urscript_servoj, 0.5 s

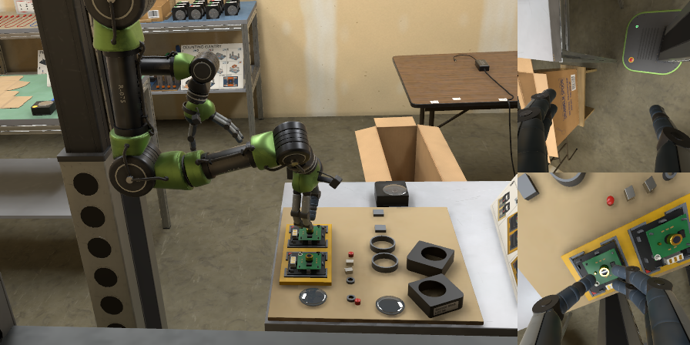R joints -1 -10 115 37 -88 115, 419 -149 1004, 1 0 -100, -34 -94 -1, 22, tips 0 -20 145, 12 19 147, -12 19 147. L joints 0 -57 145 0 -108 0, 136 220 1031, 34 0 -94, -94 0 -34, 126, tips 0 75 145, 12 -74 147, -12 -74 147. Torso joints 811. Base. Camera 489 -1396 1762, -13 88 -45, 99 11 -6
servoj([-0.0171, -0.1767, 2.0038, 0.6472, -1.5356, 2.0007]) # right
rq_move(211) # right
set_thumb([0.000, -0.020, 0.145]) # right
set_index([0.012, 0.019, 0.147]) # right
set_middle([-0.012, 0.019, 0.147]) # right
servoj([0.0001, -0.9908, 2.5228, 0.0018, -1.8860, -0.0029]) # left
rq_move(0) # left
set_thumb([0.000, 0.075, 0.145]) # left
set_index([0.012, -0.074, 0.147]) # left
set_middle([-0.012, -0.074, 0.147]) # left
set_torso([0.811])
set_base([0.000, 0.000, 0.0000])

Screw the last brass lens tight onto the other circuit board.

servoj([-0.0077, -0.1422, 1.9690, 0.6865, -1.6552, 1.8613]) # right
set_thumb([0.000, -0.019, 0.145]) # right
set_index([0.012, 0.020, 0.147]) # right
set_middle([-0.012, 0.019, 0.146]) # right
set_base([0.000, 0.000, 0.0001])
